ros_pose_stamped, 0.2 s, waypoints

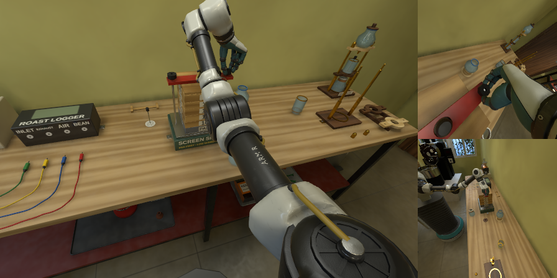R 559 -596 298, 1 0 -100, 3 -100 0, 25, tips 10 27 124, 24 68 125, 5 65 125, -10 43 56, -22 42 51. Base. Head -42 40. Camera 99 -62 602, 51 -51 -69, -67 -74 6
pose: {position: {x: 0.5593, y: -0.5964, z: 0.2981}, orientation: {x: 1.000, y: 0.014, z: 0.004, w: 0.002}}
gripper: {position: 0.0250}
thumb: {thumb_x: 0.0099, thumb_y: 0.0266, thumb_z: 0.1239}
index: {index_x: 0.0235, index_y: 0.0679, index_z: 0.1253}
middle: {middle_x: 0.0051, middle_y: 0.0654, middle_z: 0.1245}
ring: {ring_x: -0.0104, ring_y: 0.0429, ring_z: 0.0559}
little: {little_x: -0.0218, little_y: 0.0415, little_z: 0.0514}
base: {forward: 0.0000, left: 0.0000, turn_left: 0.000}
head: {pan: -0.733, tilt: 0.698}

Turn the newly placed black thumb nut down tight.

pose: {position: {x: 0.5593, y: -0.5960, z: 0.2978}, orientation: {x: 1.000, y: 0.012, z: 0.003, w: 0.001}}
gripper: {position: 0.0496}
thumb: {thumb_x: 0.0139, thumb_y: 0.0106, thumb_z: 0.1239}
index: {index_x: 0.0236, index_y: 0.0829, index_z: 0.1253}
middle: {middle_x: 0.0051, middle_y: 0.0804, middle_z: 0.1255}
ring: {ring_x: -0.0104, ring_y: 0.0409, ring_z: 0.0599}
little: {little_x: -0.0211, little_y: 0.0410, little_z: 0.0517}
base: {forward: 0.0002, left: 0.0000, turn_left: 0.000}
